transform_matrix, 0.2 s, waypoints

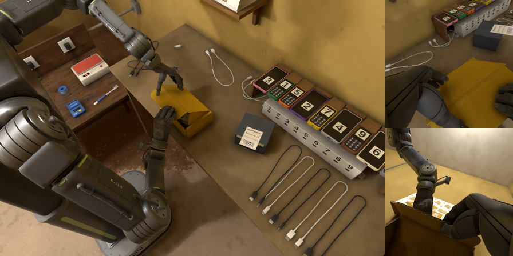R 412 -102 989, 88 47 -2, 2 0 100, 0, tips 15 35 104, 18 45 105, 4 47 106, -12 47 104, -24 46 93. L 470 -42 998, -33 -32 -89, -94 19 28, 81, tips 13 11 103, 17 -89 104, 3 -90 105, -11 -90 102, -23 -85 87. Base. Camera 193 -600 1668, 29 46 -84, 76 -64 -9
right matrix: -0.465 0.023 0.885 0.412 0.885 0.003 0.465 -0.102 0.008 1.000 -0.022 0.989; gripper: 0.000; thumb: 0.015 0.035 0.104; index: 0.018 0.045 0.105; middle: 0.004 0.047 0.106; ring: -0.012 0.047 0.104; little: -0.024 0.046 0.093
left matrix: -0.080 -0.942 -0.326 0.470 -0.928 0.190 -0.320 -0.042 0.363 0.277 -0.890 0.998; gripper: 0.081; thumb: 0.013 0.011 0.103; index: 0.017 -0.089 0.104; middle: 0.003 -0.090 0.105; ring: -0.011 -0.090 0.102; little: -0.023 -0.085 0.087
base: 0.000 0.000 0.000

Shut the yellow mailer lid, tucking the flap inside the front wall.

right matrix: -0.468 0.031 0.883 0.413 0.883 -0.005 0.469 -0.102 0.019 1.000 -0.025 0.987; thumb: 0.019 0.055 0.095; index: 0.017 0.038 0.103; middle: 0.003 0.042 0.103; ring: -0.010 0.040 0.101; little: -0.023 0.042 0.092
left matrix: -0.083 -0.943 -0.322 0.470 -0.928 0.190 -0.319 -0.048 0.363 0.273 -0.891 0.987; index: 0.018 -0.090 0.104; middle: 0.003 -0.089 0.105; ring: -0.011 -0.089 0.102; little: -0.024 -0.088 0.085
